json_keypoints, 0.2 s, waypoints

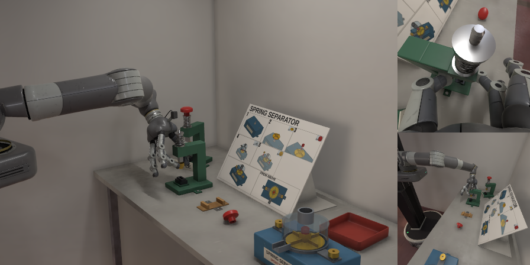R 674 -134 921, -7 -68 -73, -100 6 4, 20, tips 0 -26 176, 30 96 176, 0 18 178, -30 95 176. Base. Camera -625 -1369 1528, 72 64 -27, 65 -76 -3
{"arm": {"points": [683.0, -52.2, 1009.1, 694.4, -134.9, 920.6, 654.1, -132.4, 922.3], "thumb": [0.0, -26.2, 175.6], "index": [30.3, 95.8, 175.7], "middle": [0.0, 17.5, 177.9], "ring": [-30.3, 94.9, 176.0]}, "base": [0.0, 0.0, 0.000]}

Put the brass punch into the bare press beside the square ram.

{"arm": {"points": [666.3, -52.8, 1009.5, 686.1, -132.7, 921.3, 660.7, -136.1, 922.3], "thumb": [0.0, -19.0, 173.2], "index": [30.3, 95.4, 175.8], "middle": [0.0, 6.1, 173.5], "ring": [-30.3, 94.8, 176.1]}, "base": [-0.1, 0.0, 0.000]}
